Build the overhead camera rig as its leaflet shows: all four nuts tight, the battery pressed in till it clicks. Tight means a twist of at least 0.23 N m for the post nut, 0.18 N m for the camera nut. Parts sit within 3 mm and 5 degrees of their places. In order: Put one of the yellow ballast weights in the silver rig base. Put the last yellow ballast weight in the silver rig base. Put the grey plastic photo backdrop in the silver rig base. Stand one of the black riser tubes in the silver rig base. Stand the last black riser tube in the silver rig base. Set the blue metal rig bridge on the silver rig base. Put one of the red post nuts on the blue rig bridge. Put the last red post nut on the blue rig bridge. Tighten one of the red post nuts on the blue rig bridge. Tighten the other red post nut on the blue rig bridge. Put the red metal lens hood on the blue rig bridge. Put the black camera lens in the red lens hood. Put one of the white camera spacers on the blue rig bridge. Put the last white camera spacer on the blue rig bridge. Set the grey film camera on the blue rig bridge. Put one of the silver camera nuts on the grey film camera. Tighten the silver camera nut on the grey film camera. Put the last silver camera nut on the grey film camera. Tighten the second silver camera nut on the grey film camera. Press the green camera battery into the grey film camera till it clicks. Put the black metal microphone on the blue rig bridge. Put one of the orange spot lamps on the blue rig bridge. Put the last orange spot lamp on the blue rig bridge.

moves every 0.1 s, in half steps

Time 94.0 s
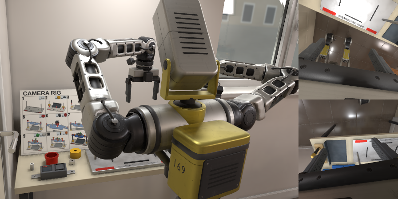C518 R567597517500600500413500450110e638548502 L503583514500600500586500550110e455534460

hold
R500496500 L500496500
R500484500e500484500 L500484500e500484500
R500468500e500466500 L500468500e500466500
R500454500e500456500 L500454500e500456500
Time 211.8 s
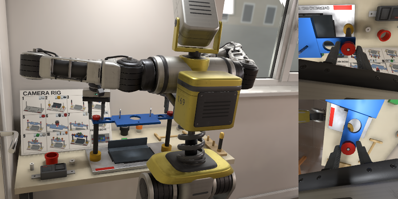C518 R537612557500600500417500556039e604536576 L456612527501600500402501478039e416546467

R500500500500400500500 L500500500500392500500
R500500500500400500500 L500500500500392500500e502496500
R500500500500400500500 L500500500500394500500
R500500500500398500500 L500500500500394500500
R500500500502406500500 L500500498498400498500
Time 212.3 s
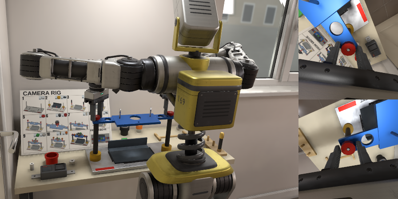C518 R537612557500600500406499465039e604536576 L456612527500600501467501406039e416546467

R500500500502442500500 L500500500498438500500
R500500500500486500486e496494498 L500500500500486500486
R500500500500540500500 L500500502502544500500e502494498
R500500500500582500500 L500500500500588500500
R500500500498598500500 L500500500500604500500
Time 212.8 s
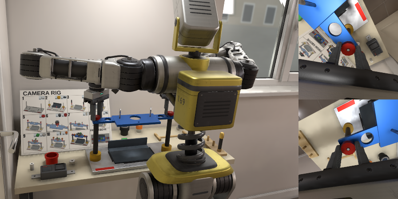C518 R537612557500600500401500489033e604535576 L456612527501600500444500417032e416545467

R500498500498600500500 L500500500502608500500
R500498500500600500500 L500500500502608500490
R500498500500600500500e496494498 L500500500502608500500e502494500
R500498500500600500500 L500500500502608500500
R500498500500602500500 L500500500502608500500
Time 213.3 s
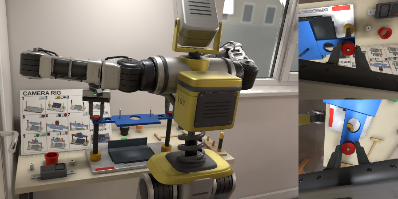C518 R537612557500600500433500575033e604535576 L456612527501600500400500505032e416545467

R500498500500602500500 L500500500500608500500
R498498500500600500500 L500500500500608500500
R498498500500600500500e498494500 L500500500500608500500e500494502
R498498500500600500500 L500500500502608500500
R498498500500600500500 L500500500502608500500
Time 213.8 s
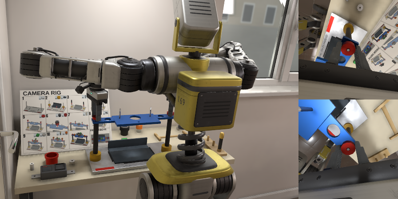C518 R537612557500600500523500597033e604535576 L456612527501600501453500588032e416545467

R498498500500600502500 L500500500500608500500
R498498500500600502500e498494498 L500500500500608502500
R498498500500602500500 L500500500502608502500e502494504
R498498500500602500500 L500500500502608500500
R498498500500600502500 L500500500500608500500
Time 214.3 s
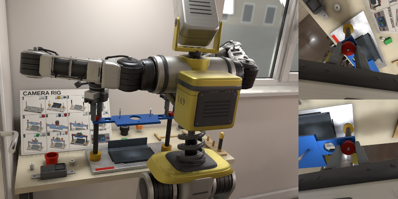C518 R537612557500600500589500546033e604535576 L456612527500600501542499591032e416544467

R500498500500600502500 L500500500500608500500
R500500500498594500500 L500500500500600500500
R500500498498560500500 L500500500500562500500
R500500500500522500490 L500500500500522500500
hold
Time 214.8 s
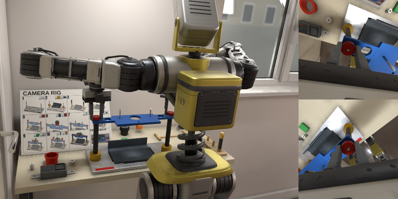C518 R537612557499600500599501485032e604536576 L456612527500600500590499544032e416545467

hold
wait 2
R500500500500546500500e498494498 L500500500500544500500e498494504
R500500500500590500500 L500500500500588500500
R500500500500604500500 L500500500502602500500
R500500500500598500500 L500500500502598500500
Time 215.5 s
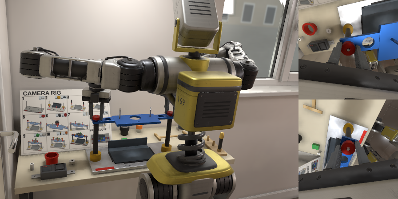C518 R537612557500600500573500431034e604535576 L456612527501600501599499486032e416545467

R500500500500564500490 L500500500500564500500
R500500500500524500490
R500500500500504500490
hold
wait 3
R500500500500458500514e500496500
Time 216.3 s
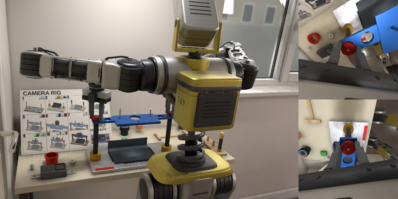C518 R537612557500600500562500421035e604535576 L456612527501600500595499468032e416545467

R500500500500414500507
R500500500500398500500
R500500500500404500500e502500500
R500500500500440500500
R500500500500486500486
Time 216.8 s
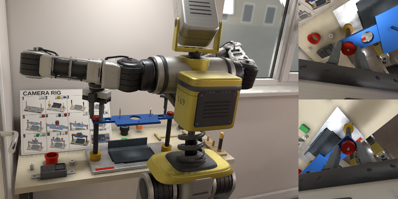C518 R537612557500600500599500483034e604535576 L456612527501600500595499468032e416545467

R500500500500540500500
R500500500500584500500
R500500500500600500500e500496500
R500500500500596500500
R500500500500562500500
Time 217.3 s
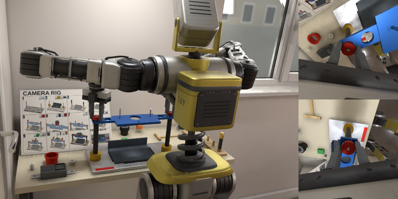C518 R537612557500600500562500421034e604535576 L456612527501600500595499468032e416545467

hold
R500500500500504500500
R500500500500500500490
R500500500500500500514 L500500500500502500514
R500500500500500500507 L500500500500502500507
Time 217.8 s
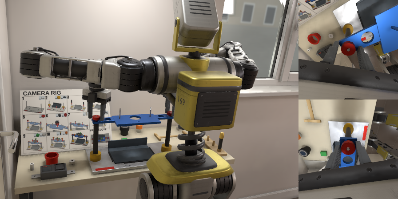C518 R537612557500600500558500419038e604535576 L456612527501600500595500468046e416545467

hold
hold
R500496500 L500496500
R500480500 L500478500
R500464504 L494460500500498500500
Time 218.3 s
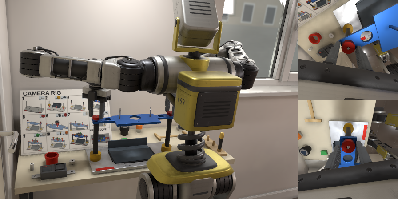C518 R537609557500600500558500419040e604534576 L455609527501600500594500467039e416544467

R507466518498504502500 L476466495500492500505
R512478537498510504500 L454482493500484500507
R519490563496514504500 L427492490500476500500
R525498585496518506500e547504489 L407498485500468500505
R529500593496522508500 L403508483500464500500
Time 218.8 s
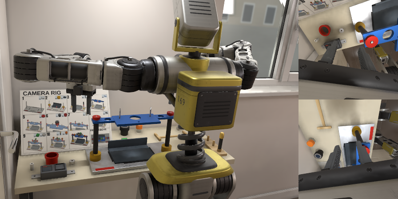C518 R542605573495600498548500412040e614533574 L437605524501600501599499488051e417545456

R531500594496522508500 L407518485500464502505
R531500596496522506500 L419532486498464502500
R529500599498522506500 L431546488498464500505
R529504597498522508500 L445566491500466500500
R529508597499524510500 L456580494500466502504
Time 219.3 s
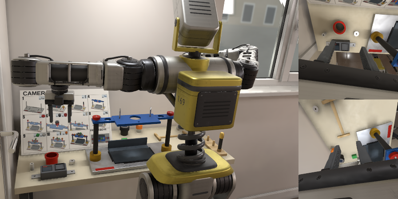C518 R550605600487599496528500404040e622537572 L418618520501600500598499522065e418547450

R529520593499524510500 L466592496500464502500
R527538587499526510500 L472600496500464502505e493508526
R520560575499526510500 L476602495500464500500e496508534
R517574563500524508500 L476596497502466500503
R513586549500524508500 L480580497500472500500
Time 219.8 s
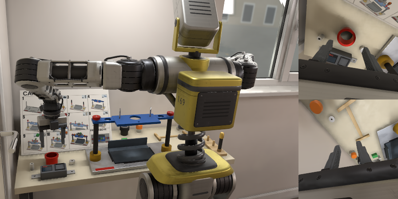C518 R556619621477597498504499400040e619546573 L411645519500600500585500553073e417550458

R508586538502522508500 L486556497500480502500
R505556520502512506500 L494528498
hold
L500500500500500500500
R498500500
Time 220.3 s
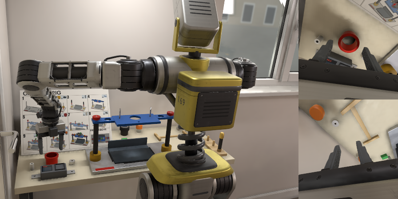C518 R557629625474596501497500400040e617553574 L409650519500600500581500559073e417552461

hold
hold
R503540516500510504500 L502514500
R508580532500520508504 L502528500
R510596538500522508500 L502530502
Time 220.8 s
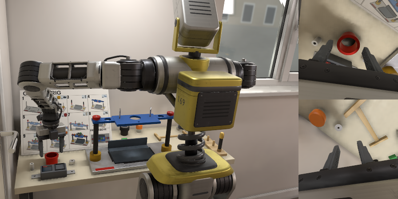C518 R558640630471595504487500401044e615558574 L409654519500600500581500558073e417554463

R510590538502520508497 L500524500
R508572530502518508500 L500514500
R507552522502514504500
R505528512
hold
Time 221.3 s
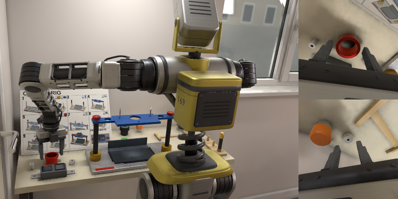C518 R560655636467594508476500403041e605571573 L409657519500600500581500558073e417555465

hold
L500500500500500500476
hold
hold
hold
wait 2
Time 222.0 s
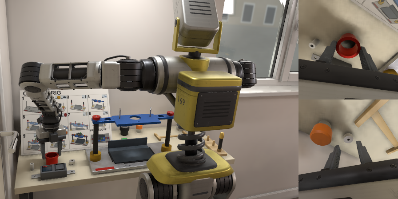C518 R560655636467594508476500403041e605571573 L409657519500600500581500558057e417555465

L502476502500500500490
L504450508
R500500500500500502500 L511430523
L518418537
L522412545
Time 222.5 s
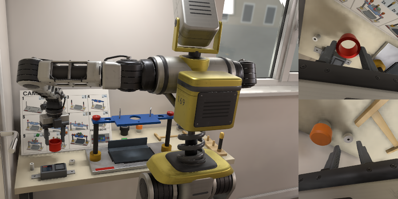C518 R560655636467594508476500403041e605571572 L412640525500600500581500558057e416551462

L525412547
L525412547e499476518
Re498498500 L525410547e499472524
L525410547
L529414547
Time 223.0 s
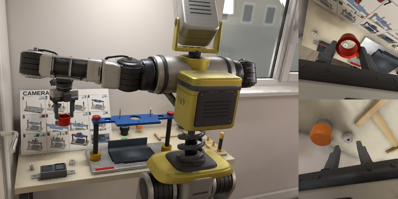C518 R560655636467594508476500403041e605571572 L418617537500600500581500558057e416545467

R500498500 L541420546
L555430545
L572446542
L584464537e511480549
L594482533e515480555
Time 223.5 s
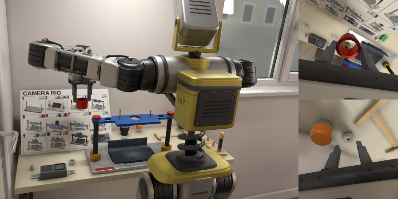C518 R560655636467594508476500403041e605571573 L435600549500600500581501558057e418539479

L598494529e517486555
L601500523e519490555
L601500517e521488553
L603500506
L602500496
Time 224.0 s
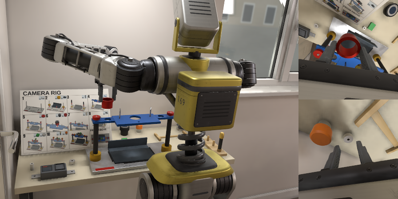C518 R560655636467594508476500403041e606571573 L463600554499600500581501559057e424535495

L599500481
L596500469
L594500461
L588500457
L570500462
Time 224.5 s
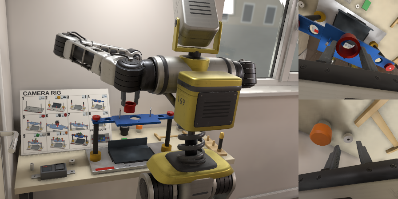C518 R560655636467594508476500403041e606571573 L491600545499600500581500558057e431534506

L551500473
L525500487e513490513
L508500496
hold
hold
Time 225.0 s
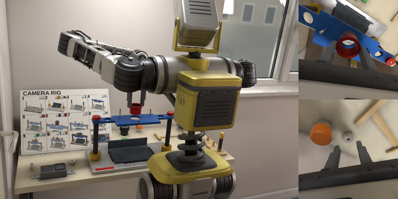C518 R560655636467594508476500403041e605571573 L496600542500600500581500558057e434532509

L500516502
L502530502
L502528500
L500520500
L500520500
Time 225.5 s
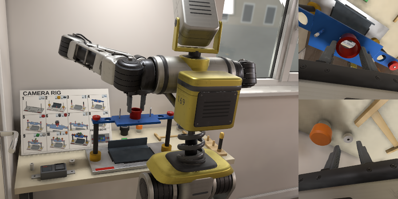C518 R560655636467594508476500403041e605571573 L497606542500600500581500558057e434535511

L500522500
L500526500
L500526500
L500522500
L500516500
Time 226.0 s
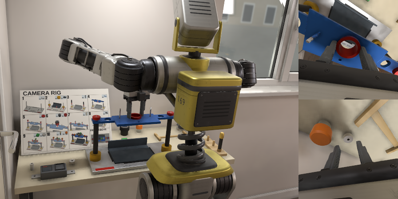C518 R560655636467594508476500403041e605571573 L497612542500600500581500558057e434539512

L500508500
hold
hold
L500502500500500500514
L500502500500500500512
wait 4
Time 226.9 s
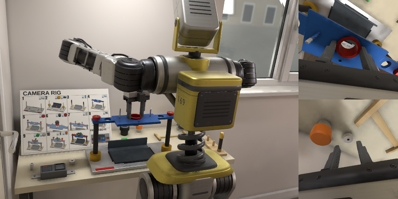C518 R560655635467594508476500403041e605571573 L497613542500600500581500558069e434539512

hold
hold
L500492502
L498474504
L495468520502500502500
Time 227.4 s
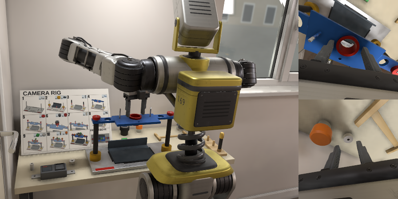C518 R560655636467594508476500403041e605571573 L496609543500600500581500558069e434538511

L489478547504500504500
L484490573506500506500
L477498593508500506500e525494525
L474500606510500505500
L474500610510500507500
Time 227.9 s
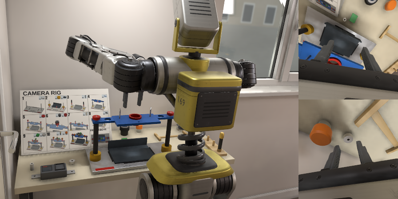C518 R560655636467594508476500403041e606571573 L491607567495600507581500559069e439537516

L474506608510500507500
L476516605512500507500
L477536599514500507500
L479560587515500509500
L482580571513500509500
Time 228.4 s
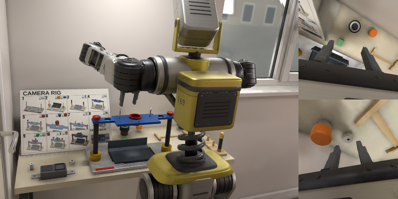C518 R560655636467594508476500403041e606571573 L484617593487598517581500559069e450543526

L487594555512500507500
L488600545512500507500
L490600541512500507500
L492590536510502505500
L494570528508502506500
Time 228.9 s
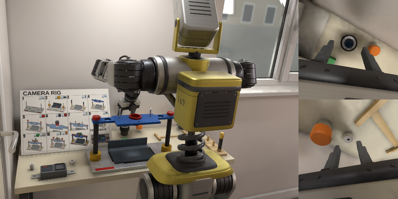C518 R560655636467594508476500403041e606571573 L481642605481595526581500558069e461560531

L495544516506500504500
L498518506
L500504502
hold
hold
hold
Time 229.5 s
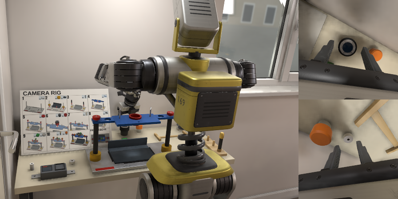C518 R560655636467594508476500403041e606571573 L481646606480594528581500559069e465564531

L502522500
L504542498
L504544498
L500532500
L500518500
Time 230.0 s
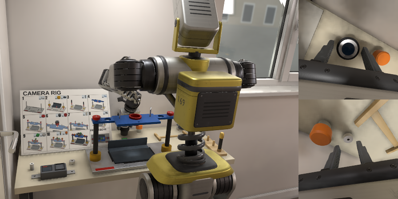C518 R560655636467594508476500403041e606571573 L481655606480594528581500559069e469569531

hold
hold
L500500500500500500476
hold
L500500500
hold
hold
L500500500500500500490
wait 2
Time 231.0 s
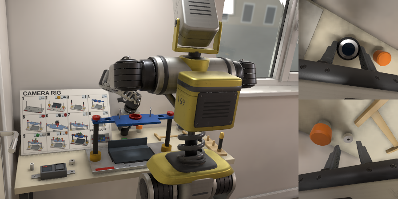C518 R560655636467594508476500403041e606571573 L481655606480594528581500559052e469570531

L500476498
L502448496
L501420486500496500500
L505404474500492500500
L506398472500492500500
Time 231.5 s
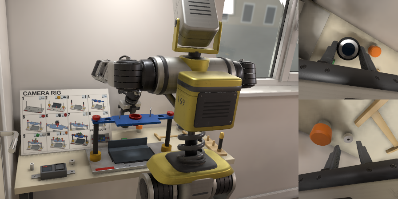C518 R560655636467594508476500403041e606571573 L482640603479594528579500561052e460558531

L506398472498492500500e465428490
L506398470498492500500e471428490
L506398470500492500500
L508400466500492500500
L510404459498492500500
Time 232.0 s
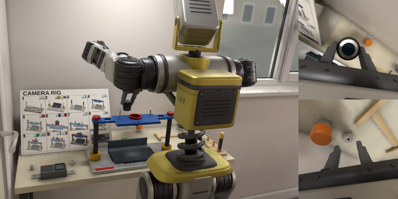C518 R560655636467594508476500403041e605570572 L484612594477594526575499566052e451540527

L513416443498492500500
L518432427500490500500
L521458411500490500500
L523478401500492500500
L522492397498492500500e479480475
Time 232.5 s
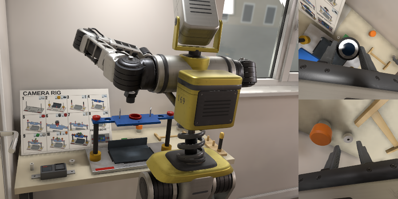C518 R560655636467594508476500403041e605570572 L489597573475594525569499572052e444529520

L522498397498492500500e487482481
L524500397498492500500e491486486
L523500401498492500500e496488492
L518500419498492500500e498490496
L515500441
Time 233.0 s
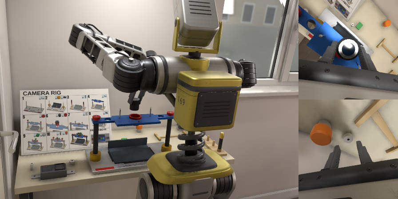C518 R560655636467594508476500403041e606571573 L495596547474594522564500577052e442525516

L508500468
L503500490500498500500
hold
hold
L502516500
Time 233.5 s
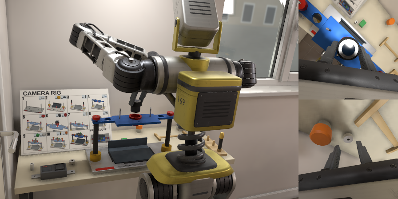C518 R560655636467594508476500403041e606571573 L496596543473594522563500578052e443525516

L504530500500502498500
L502528502
L500520500500500500500
L500520500
L500524500
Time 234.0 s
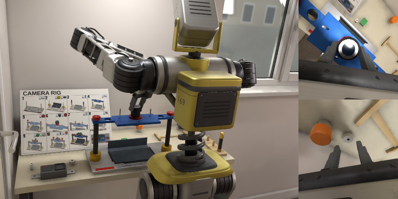C518 R560655636467594508476500403041e606571573 L496603543474594522563500577052e443529518

L500526500
L502524500
L502520500
L500516500
hold
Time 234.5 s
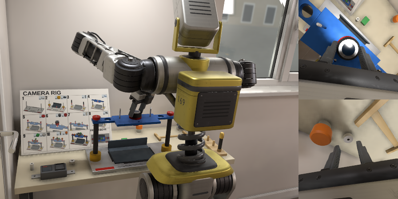C518 R560655636467594508476500403041e606571573 L496609543474594522563500577052e444533520

hold
hold
L500504498500500500515
L500504500500500500513
hold
L498500500
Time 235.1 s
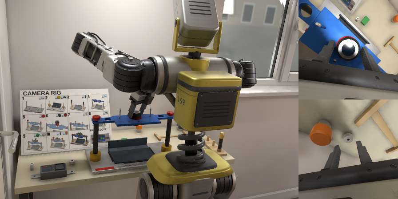C518 R560655636467594508476500403041e606571573 L496610543474594522563500577065e444533520

L498488498
L500468500
L496460506500498498497
L487466517498496498507
L474480537496490496494
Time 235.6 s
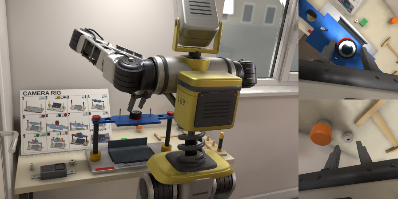C518 R560655636467594508476500403041e606571573 L495603544474594521562500578062e442530517

L459492560494484492500
L452504573493482490493e479508483
L450514573493482488500
L459532560493480488493
L472558542493480488500
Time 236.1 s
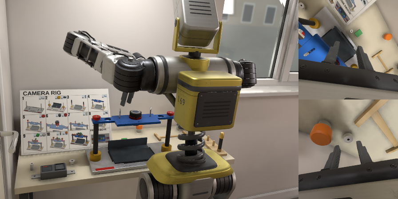C518 R560655636467594508476500403041e606571573 L483605562481598511548500588043e438534514

L483582525495480488494
L491596517495480488500
L495602514495480488493
L495602512497480488500
L493602512497480488494
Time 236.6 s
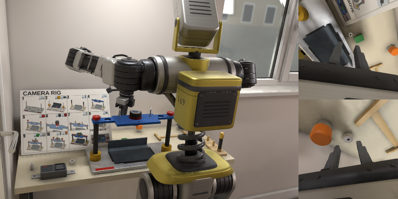C518 R560655636467594508476500403041e606571573 L480631567491600502530500595030e439550517

L493600512497480488500
L497588512499484488496
L497568510500488492500e512536501
L498542506500492496500
L500516502500496498500
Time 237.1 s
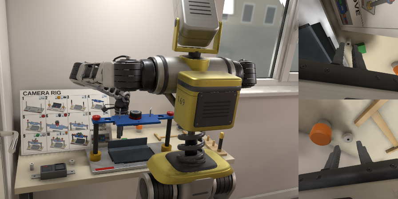C518 R559655636467594508476500403041e606571573 L478652570499600500516501599020e443562518

hold
hold
hold
L502524500
L504546500
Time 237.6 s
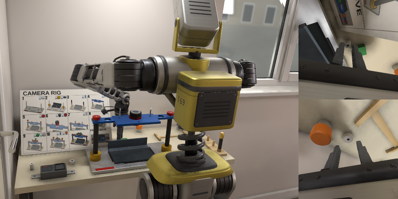C518 R560655636467594508476500403041e606571573 L478656570500600500516500599020e443564518

L504548498
L500534500
L500518500
L500506500
hold
